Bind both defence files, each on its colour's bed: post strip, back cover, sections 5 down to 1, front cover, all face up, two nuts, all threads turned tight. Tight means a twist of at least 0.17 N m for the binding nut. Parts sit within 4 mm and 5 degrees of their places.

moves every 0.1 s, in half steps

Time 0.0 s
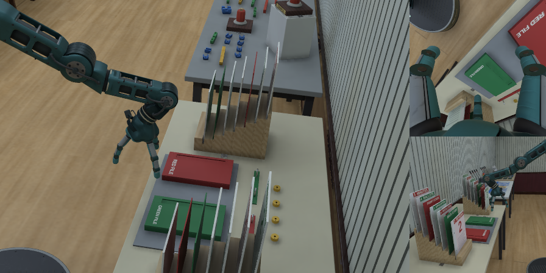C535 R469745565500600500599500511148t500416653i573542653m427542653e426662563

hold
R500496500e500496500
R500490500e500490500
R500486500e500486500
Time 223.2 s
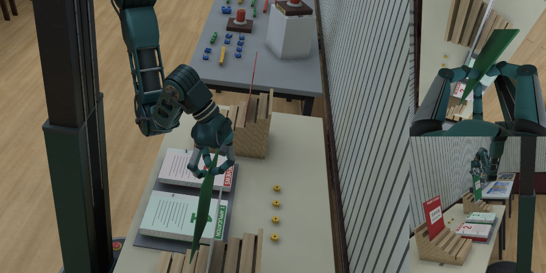C535 R520694494502600493404504528019t500495643i521512637m479512637e482688540

R538530622501532519500
R553546606510520522500
R569564579521506533500
R575578557529494542500
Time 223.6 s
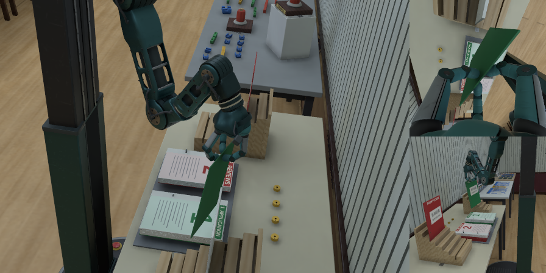C535 R530704517484599500410485542019t500495643i521512637m479512637e488691554

R569574534530488546500
R557566521529486549500
R532560518526486552500
R507560525524484557500
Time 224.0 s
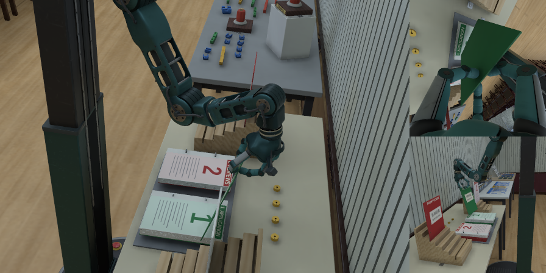C535 R540718523448584517420446527020t500494643i521512637m479512637e504684551

R477564536520480559500
R448572550516478560500
R435580553512482553500
R439578547504486539500
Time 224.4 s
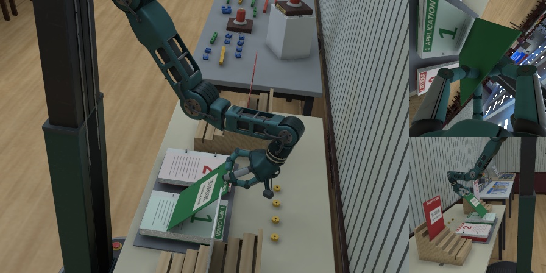C535 R531732533416552516449415509020t500494643i521512637m479512637e511680553

R456568532502490523500
R474558516502496510500
R489542504
R494520502
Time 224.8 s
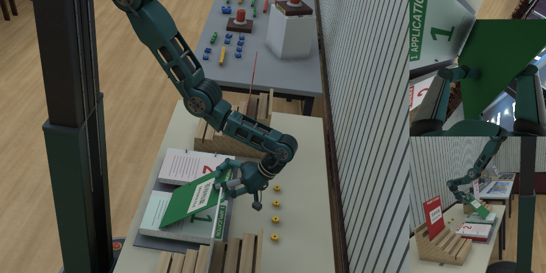C535 R526743536410542512458409506021t500494643i522513637m479512637e513679554

hold
hold
hold
R494492502498498490500
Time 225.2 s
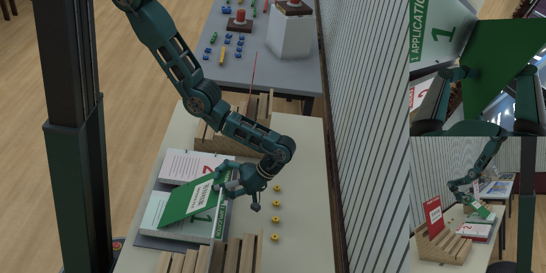C535 R525744537411543513457410506020t500494643i522512637m479512637e512680554

R487484505496496478500
R478478509496496474500
R474476510496496472500
R470472511496496467500
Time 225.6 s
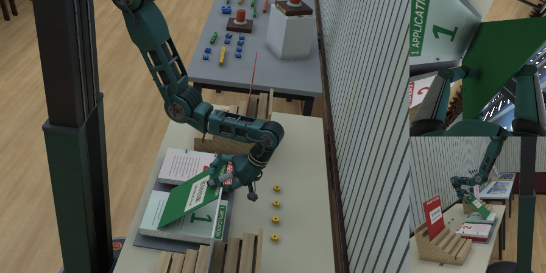C535 R521741538420559509442419507020t500494643i521512637m479512637e497690561

R466470511494496462500
R460468513494496455500
R456470515495494453500
R453472516495494453500
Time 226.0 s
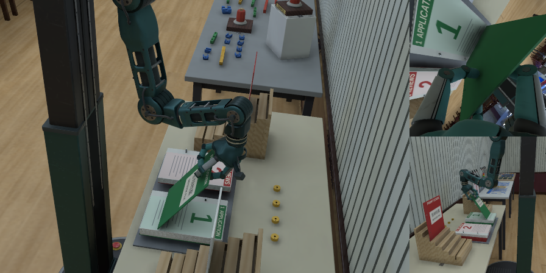C535 R514735541442581503419442507020t500494643i521512637m479512637e477697569

R450474515495494453500
R450476515494494451500
R450478515494492451500
R447482514495492453500
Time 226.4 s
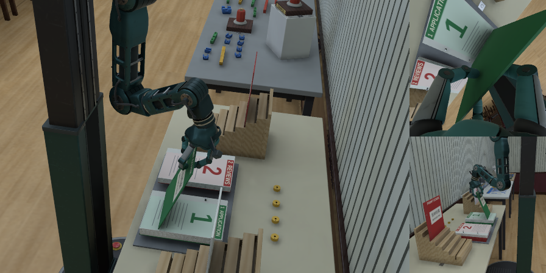C535 R504731544474597498403474504019t500495642i521512637m479512637e454697583

R451486512495494459500
R461492511495496465500
R469496508496496472500
R471498507497496475500
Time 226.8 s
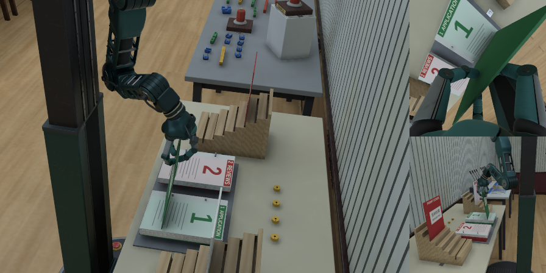C535 R496729546501600494400501501019t500495643i521512637m479512637e448691605

R470496505499496475500
R470496505498496473500
R470498505497496475500
R474500504498496477500
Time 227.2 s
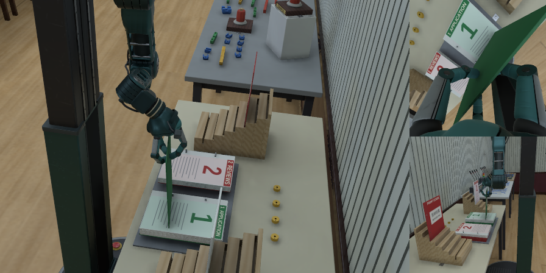C535 R490728548520598493402520498019t500495643i521512637m479512637e468687616

R480500503497498482500
R487500501498500490500
hold
hold
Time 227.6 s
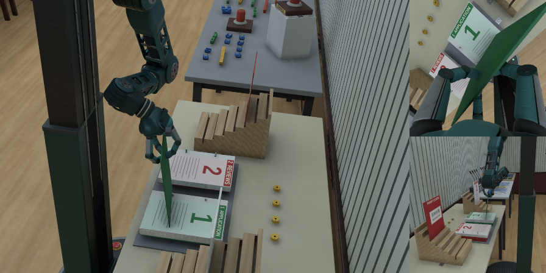C535 R488728548529595492404529497019t500495643i521512637m479512637e480688612

hold
hold
R499498498501500502500
R503496497500498504500
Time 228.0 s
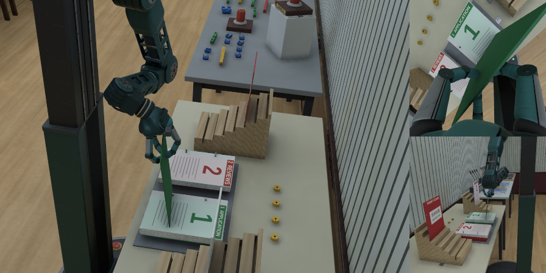C535 R488728548529595492404528497019t500495643i521512637m479512637e479688612

R506492493497498508500
R512492481495500510500
R514494465499500513500
R521496454499502513500
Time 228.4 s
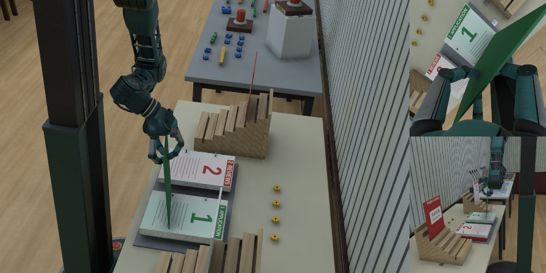C535 R490727544521597491402521495019t500495643i521512637m479512637e469689612

R528498451499504513500
R540500459500506511500
R550500468500508511500
R554502479499510509500
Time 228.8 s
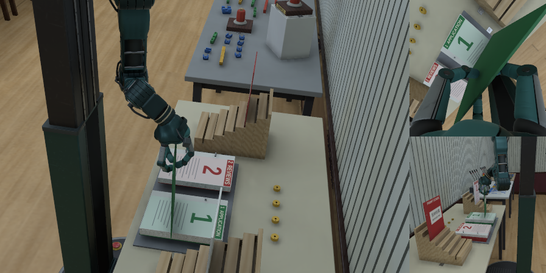C535 R497727535512599490401512500019t500495643i521512637m479512637e457693601

R555504488499510509500
R550506496499508509500
R543506501501504508500
R535506502500502506500
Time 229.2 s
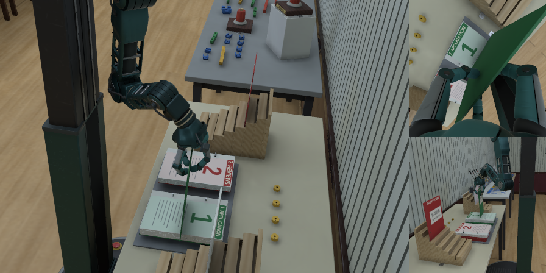C535 R508728534504599490400505505019t500495643i521512637m479512637e453696591

R530508499500500504500
R525508499500500504500
R523506498
R520506497501498502500
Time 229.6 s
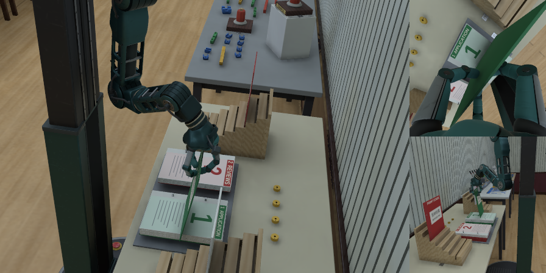C535 R513729533501599489400501506019t500495642i521512637m479512637e454697586

R516504496
R510504498
hold
hold
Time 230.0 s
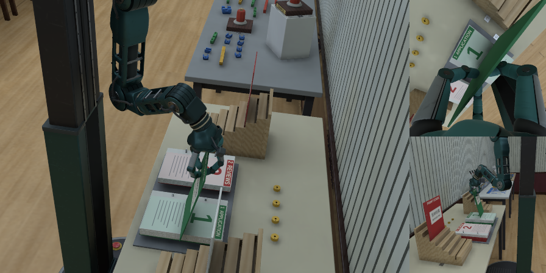C535 R516730533500599490400501505019t500495642i521512637m479512637e455697584

hold
Rt500501499
Rt500499500
Ri501501500m499501500
Rt500498500i502501500m498501500
Rt500498500i503502500m497502500
Rt500497500i503502500m497502500
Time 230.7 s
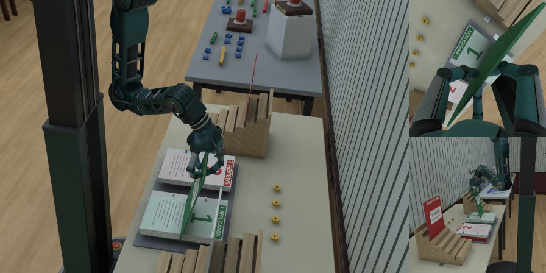C535 R516730533501599490400501505023t500492643i522513637m478513637e455697584

Rt500490497i507504502m493504502
R500496500501500497500t500485496
R501490497503500492500t500486496i504502500m496502500
R502482493506502487500t500492497i500500499m500500499
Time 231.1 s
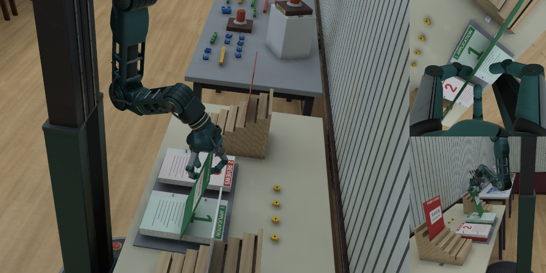C535 R516729533503600491400503505041t500479639i528516638m472516638e455697584

R503478492506502483500i498499498m503498498
R503478492506502483500t500500498i497498499m504498499
R502480493504502483500i496498499m504498499
R503480492504502483500i495497500m504498500
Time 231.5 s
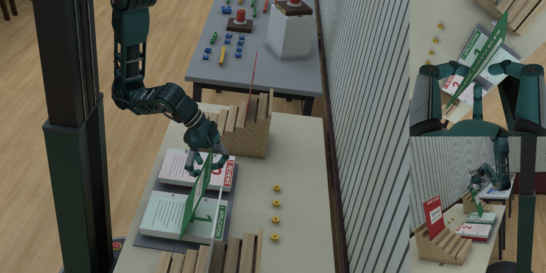C535 R517724531515599495401515507038t500476637i525515636m475514637e457697585

R503480492507502485500i495497500m504498500
R502482493505500485500m504498500
R501490497
R500496500501500497500
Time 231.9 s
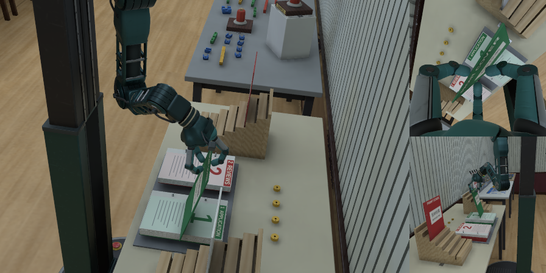C535 R518721530525597498403525508031t500476636i521512636m479512636e458697586

hold
hold
Rt500511504
Rt500508508
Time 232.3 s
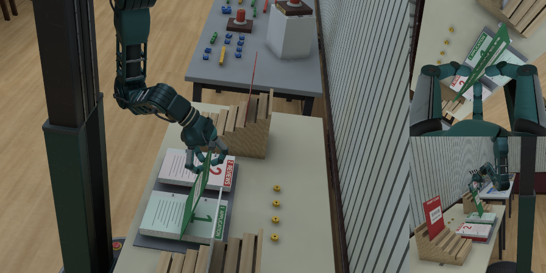C535 R518721530525597498403525508028t500481639i521512636m480512636e458697586

Rt500509507
Rt500512503
Rt500515499
Rt500516496
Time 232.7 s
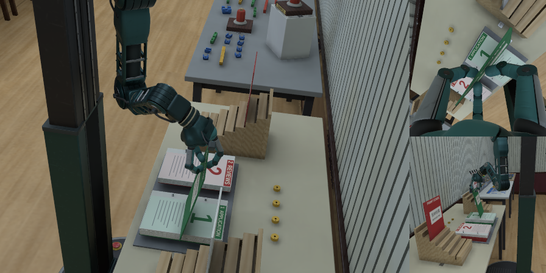C535 R518721530525597498403525508019t500494644i521512636m480512636e458697586

Rt500514495
Rt500521487
Rt500521486
R500502500i498499500
Rm502499500
hold
R502500499
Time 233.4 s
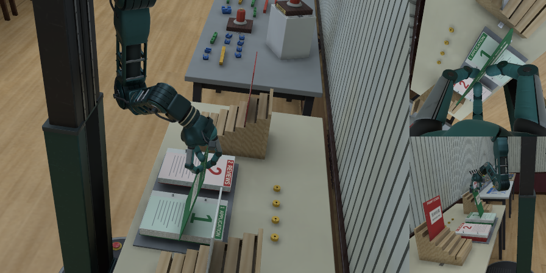C535 R518720530525597498403525508019t500497646i522513637m479512637e458697585

R506482500
R513460499
R520438497501500502500
R531430492504502509500
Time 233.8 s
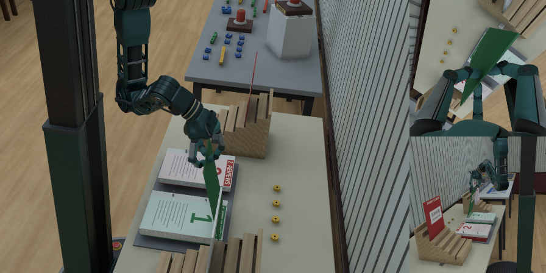C535 R520713530524597498403524508019t500498645i522513638m477513638e461698580

R559456480510504532500
R584494468515508556500
R587526469516512569500
R573544479513512572500
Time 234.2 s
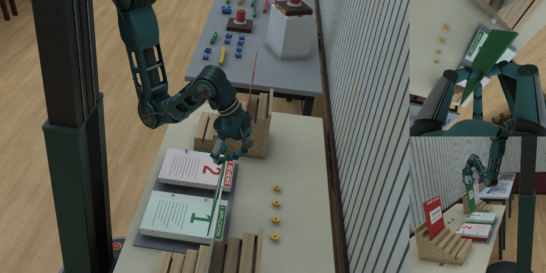C535 R533710525490599507402489514019t500498645i522513638m477513638e484693557

R547552495510508571500
R526554505509502567500
R498558518507498568500
R475562531506494573500
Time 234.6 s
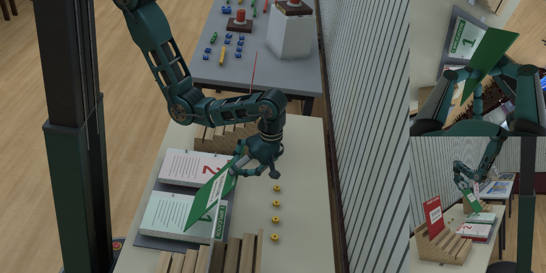C535 R538721526442580514421441515019t500498645i522513638m477513638e504684552

R454562543507492570500
R442558550506490562500
R447552541506490543500
R464548524505494524500
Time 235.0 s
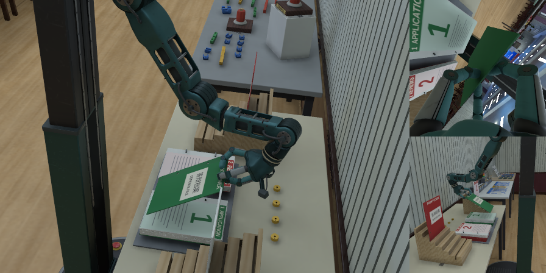C535 R527732535412547512454412507019t500498645i523513638m477513638e509682555

R484532508
R494514502501500502500
hold
R500500500
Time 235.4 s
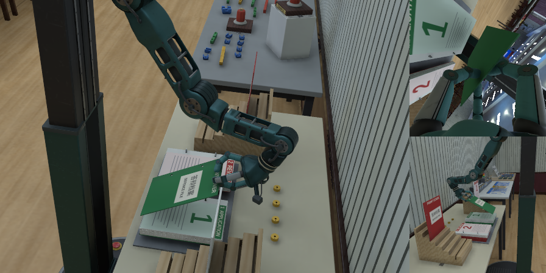C535 R525736536410543512457410506019t500498645i523513638m477513638e510682555

hold
R500508500
R500522500499502498500
R500532500
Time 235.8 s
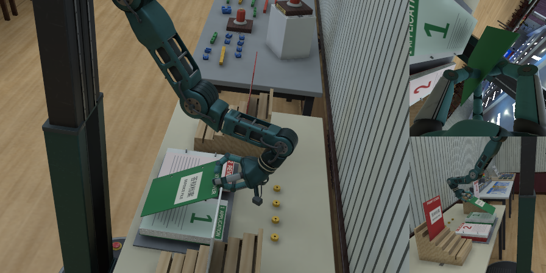C535 R525739536411544512457410506019t500498645i523513638m477513638e510681555

R499534498501502497500
R499534498
R500534500
R503528501500500494500
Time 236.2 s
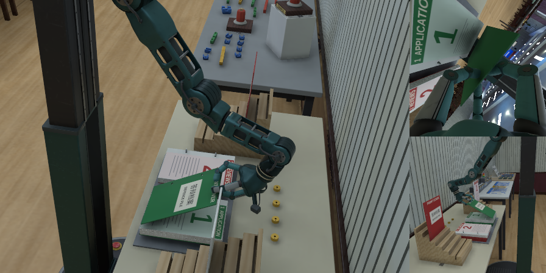C535 R525746536411544513456410506019t500498645i523513638m477513638e513679554

R504522500498500488500
R504520499497500482500
R504520499496500478500
R504518499497500475500
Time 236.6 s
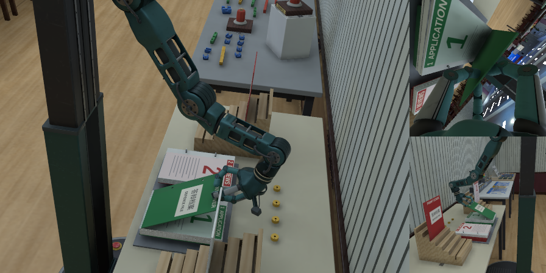C535 R526751536417555512446416508019t500498645i523513638m477513638e507683555

R504518500497500475500
R506524500496500478500
R508534499497500482500
R508540499498500484500
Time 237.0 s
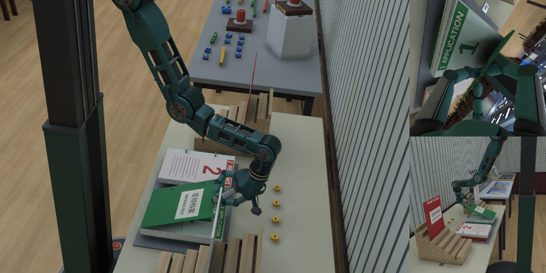C535 R528756535427567511433426509020t500498646i523513637m477513637e501688558

R508542499498500484500
R508544499496500484500
R506542500496500484500
R504536500497500486500
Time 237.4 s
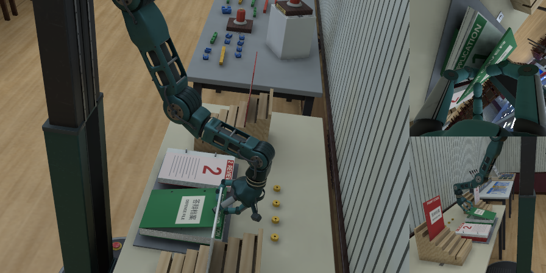C535 R530766535435575510426434511020t500497647i523513637m477513637e498689559

R504526499498500490500
R504522499499500492500
R504520499499500492500
R502514499
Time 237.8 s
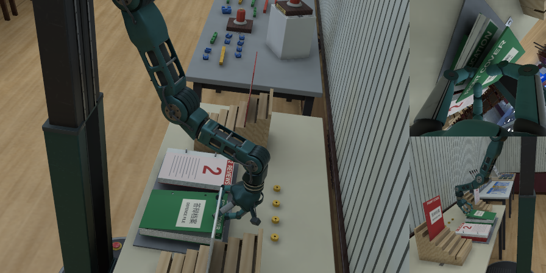C535 R531771535439579509422439511020t500497647i523513636m477513636e497689559

R500506500499500496500
hold
hold
Rt500518486
R502500499t500508494i499499500m501499500
